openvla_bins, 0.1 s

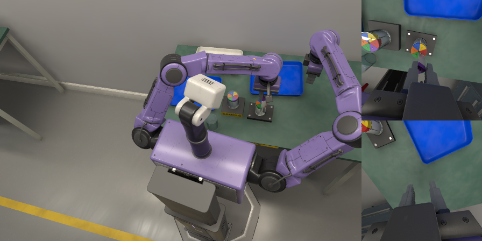R 526 -177 1194, 17 44 88, 40 -85 35, 34. L 345 -97 1216, 17 44 88, 95 17 -26, 18. Base. Camera 1257, -17 -44 -88

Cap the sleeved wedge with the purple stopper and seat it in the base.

128 128 128 128 128 128 91 129 128 129 128 128 128 25 128 128 128
